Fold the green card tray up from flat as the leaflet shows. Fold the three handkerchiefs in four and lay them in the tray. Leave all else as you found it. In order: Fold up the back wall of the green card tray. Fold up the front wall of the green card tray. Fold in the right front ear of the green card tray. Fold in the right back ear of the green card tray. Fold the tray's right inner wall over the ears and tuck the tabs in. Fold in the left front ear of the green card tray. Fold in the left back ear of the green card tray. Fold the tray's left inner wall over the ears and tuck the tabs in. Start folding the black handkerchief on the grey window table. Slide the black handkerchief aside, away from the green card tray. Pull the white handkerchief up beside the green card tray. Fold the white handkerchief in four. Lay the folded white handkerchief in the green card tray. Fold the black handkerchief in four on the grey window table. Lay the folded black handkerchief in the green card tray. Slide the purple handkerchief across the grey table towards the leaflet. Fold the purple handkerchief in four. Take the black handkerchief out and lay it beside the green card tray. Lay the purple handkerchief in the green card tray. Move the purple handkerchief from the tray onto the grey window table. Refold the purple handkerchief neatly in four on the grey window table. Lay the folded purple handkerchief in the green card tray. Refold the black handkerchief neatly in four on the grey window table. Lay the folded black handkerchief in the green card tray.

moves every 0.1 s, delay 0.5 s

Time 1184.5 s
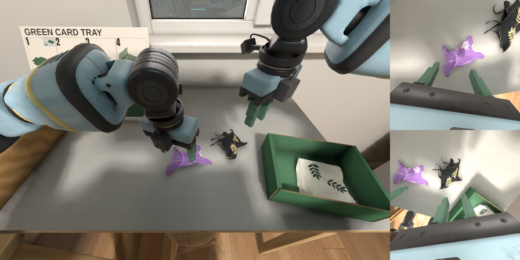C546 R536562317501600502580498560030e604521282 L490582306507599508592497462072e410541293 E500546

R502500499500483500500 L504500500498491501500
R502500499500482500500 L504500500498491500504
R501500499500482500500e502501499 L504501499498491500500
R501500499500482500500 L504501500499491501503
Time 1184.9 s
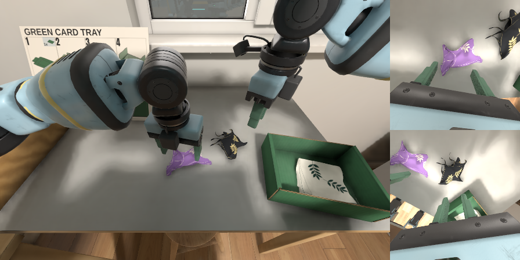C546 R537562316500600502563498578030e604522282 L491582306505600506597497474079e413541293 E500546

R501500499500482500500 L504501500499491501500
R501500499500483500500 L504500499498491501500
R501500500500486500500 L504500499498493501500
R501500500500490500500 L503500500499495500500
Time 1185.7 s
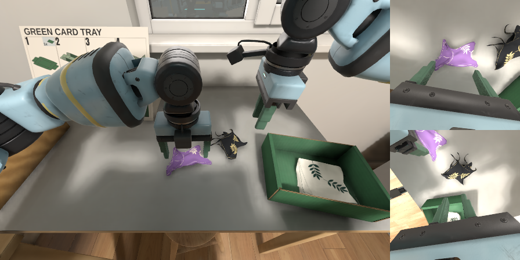C546 R538561315499600502511498599030e606525281 L495583306501600501600499503090e419541295 E500546

hold
hold
L500504501501499500496
L501507502503498501490
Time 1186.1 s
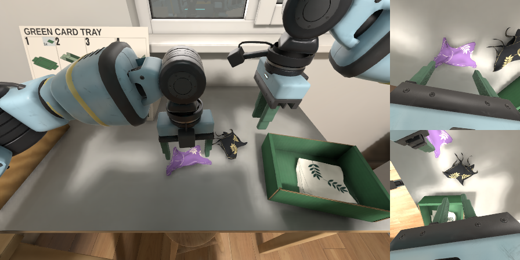C546 R538561315499600502501498600030e606525281 L496583306500600500600500508090e420541295 E500546

L502511502505498501500e500499500
L503514503507497501496
L502516503507497501500
L502516502506498501500
L501512502504499501500
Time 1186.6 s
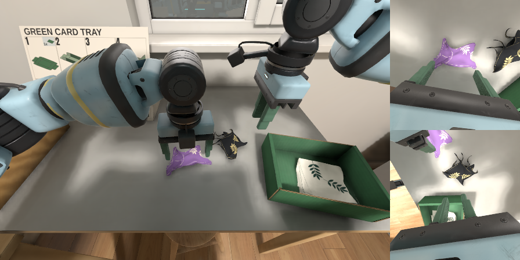C546 R538561315499600502501498600030e606525281 L496584306500600501600500509085e420541295 E500546

L501509501
L500505500501500500500
L500501500
hold
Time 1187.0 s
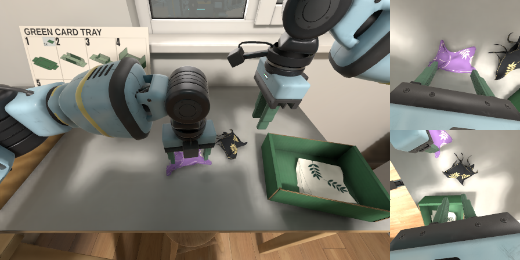C546 R538562315499600502501498600030e606525281 L497590307499599511599500513079e420542295 E500546

hold
hold
L500501500
L500503500
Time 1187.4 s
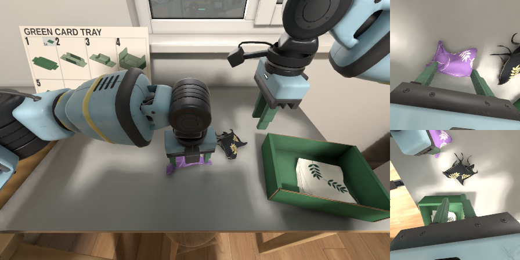C546 R538562315499600502501498600030e606525281 L497593307498599514599500513079e421544295 E500546

L500504500
L500505500
L500506500
hold
L500505500
hold
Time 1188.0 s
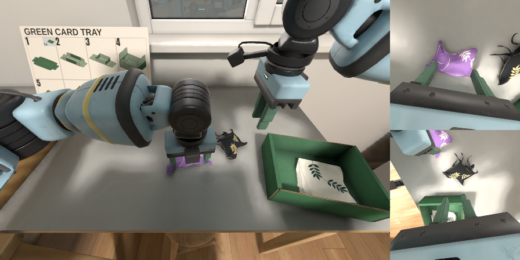C546 R538562315499600502501498600030e606525281 L497593307498599514599500513079e421544295 E500546

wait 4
L498504500499503500500
L496504500499507500500
L493504499500512500500
L490504499500516500500
L489505499500517500500
L489505499500517500500
L489504499500518500500
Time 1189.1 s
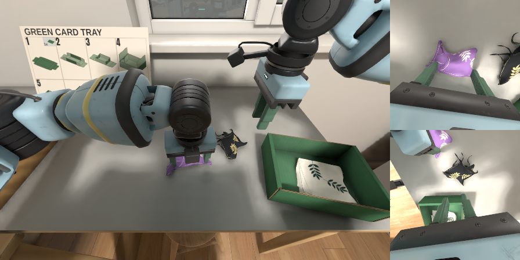C546 R538562315499600502501498600030e606525281 L497593307498599514599500512079e421544295 E500546

L489504499499518500500
L488504498499518500500
L488505498500517500500
L489504498500518500500
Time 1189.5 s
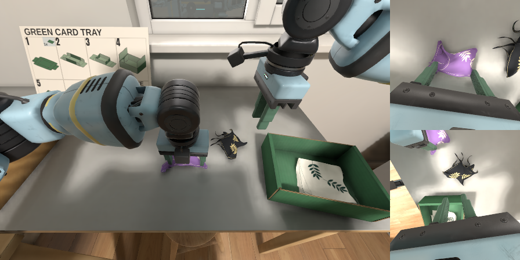C546 R538562315499600502501498600030e606525281 L494593307502599514600500491079e416545294 E500546

L489504499499518500500
L489505499499518500500
L489505498499517500500
L488505497499517500500
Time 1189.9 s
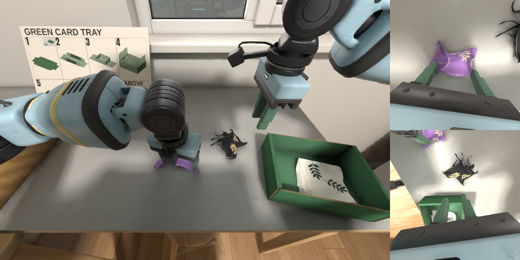C546 R538562315499600502501498600030e606525281 L490593306505599513594500466079e410545292 E500546

L488504498499518500500
L488504498500518500500
L489505498500517500500
L489505498499517500500
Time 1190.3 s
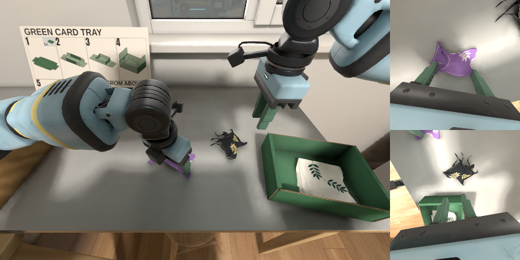C546 R538562315499600502501498600030e606525281 L485593306508599512582500442079e404546290 E500546

L488505497499518500500
L487504497499518500500
L488505498499517501500
L489505498499517501500
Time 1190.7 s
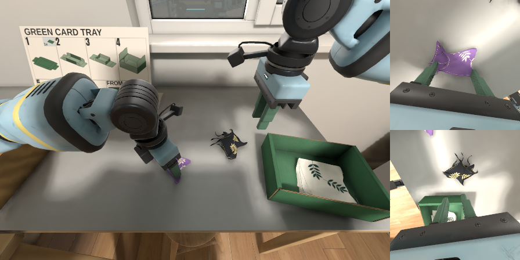C546 R538562315499600502501498600030e606525281 L481593305510599510567500425079e399546288 E500546

L490504497499518500500
L493504498499518500500
L497505498499517500500
L499505499499514500500
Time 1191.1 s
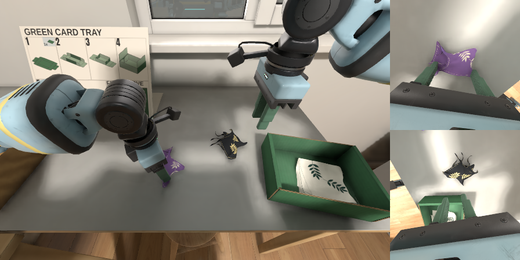C546 R538562315499600502501498600030e606525281 L476593304513599506542500409079e394547285 E500546

L500504499499511500500
hold
L500504499499502500500
hold
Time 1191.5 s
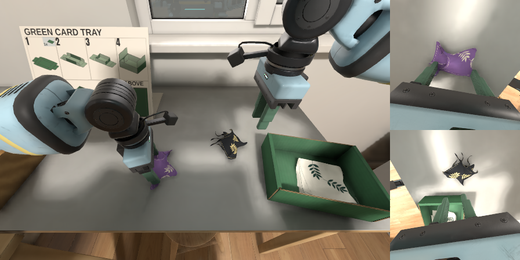C546 R538562315499600502501498600030e606525281 L473593303514599503517501402079e391548283 E500546

hold
L500502499
L500500499
L500497500
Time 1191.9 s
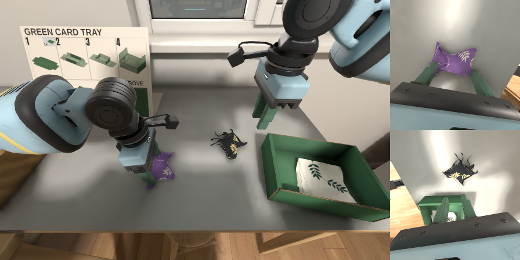C546 R538562315499600502501498600030e606525281 L473593303514599501503501400079e391548283 E500546

L500493500
L500488500
L500486500
L500491500
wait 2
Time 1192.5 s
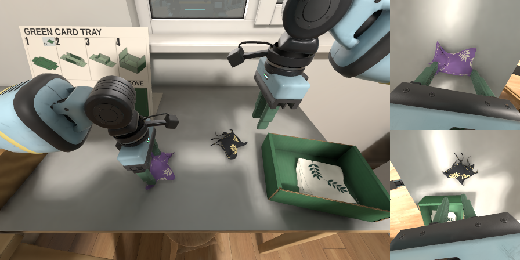C546 R538562315499600502501498600030e606525281 L473592303514599500502500400079e391548283 E500546

R494503500 L500500502500501501496
R488505500 L499500505500501502489
R481508500e487498507 L498501508500500502500
R476510500 L498501510500500503493
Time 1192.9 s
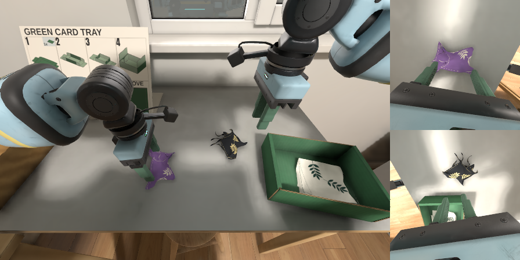C546 R538561315499600502501498600030e606525281 L473588303514599500502500400079e391546283 E500546

R474511499 L497500511500500503500
R474511500 L497500511500500503493
R474511500 L498500511500500503500
R474511500 L498501511500501503493
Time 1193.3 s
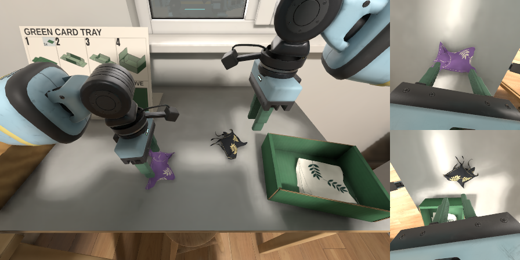C546 R535563315499600502501498600030e604526282 L472588304512599500501500400068e392545284 E500546

R474512500500499505500 L498502510500501504500
R473512500500499510500e494510504 L498502509500500504493
R474512499500500514500e500513502 L499502509500500503500e506495503
R473513499500500515500e504518501 L498502509500500503500
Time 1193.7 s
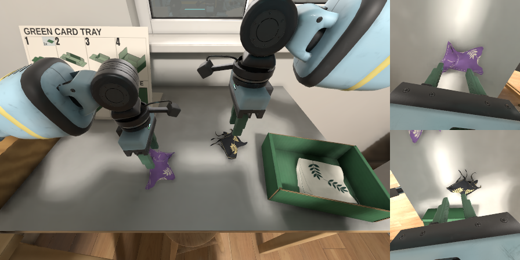C546 R524567315499600502501498600030e596526287 L471588309508600500501500400054e394545285 E500546

R473513499500500516500e504521501 L498503508
R474513499500500515500e502520501 L499506505500500501500
R478510499500500513500 L499506503
R484506499500500509500 L500505501500500500497
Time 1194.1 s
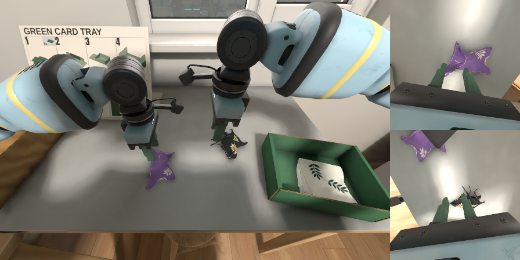C546 R513572315492600502501499600030e590529290 L471589313503600499500499400040e397544287 E500546

R492503500500500505500 L500503500
hold
hold
hold
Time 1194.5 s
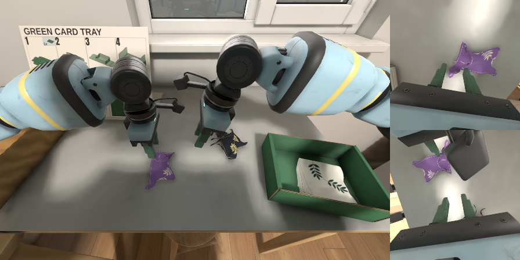C546 R501578315468595501501499600030e591537290 L470591316500600499500499400040e399543288 E500546

hold
hold
R498502500500500501500 L501498499500500500493
R495503500500500503500 L502495498500500500475
R492505500500500505500 L503495497
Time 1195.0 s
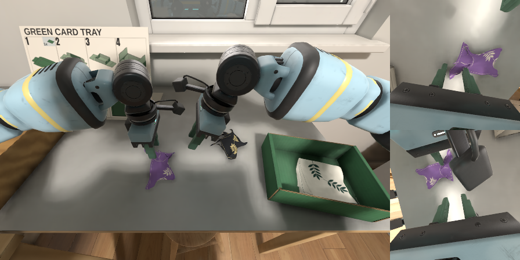C546 R497579315461592501501499600030e591541291 L470592316500600499500499400037e399544288 E500546

R490505499500500506497 L502498497500500500483
R489506499501500507500
R489507500501500507500 L500501500
R489507500500500507500 L500503500
R489507500500500507500 L500504500
R488508500500500507500 L500505500
